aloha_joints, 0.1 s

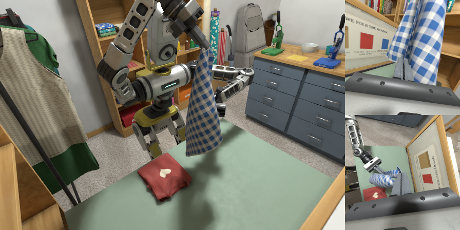R joints 137 23 -71 59 -70 101 -45, 443 -91 1355, 47 44 -76, 85 1 53, 2. L joints 84 40 -95 126 -32 -35 -68, 445 -55 1061, 57 -80 17, -82 -58 0, 2. Torso joints 322. Base. Camera 871 -527 1523, -68 47 -57, 60 79 -7
[1.468, 0.694, -1.650, 2.200, -0.558, -0.608, -1.186, 0.02, 2.392, 0.404, -1.241, 1.026, -1.216, 1.763, -0.793, 0.02, 0.322, 0.000, 0.000, 0.000]

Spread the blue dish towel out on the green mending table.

[1.593, 0.813, -1.684, 2.191, -0.491, -0.383, -1.201, 0.00, 2.377, 0.432, -1.233, 1.037, -1.217, 1.749, -0.814, 0.00, 0.322, 0.000, 0.000, 0.000]
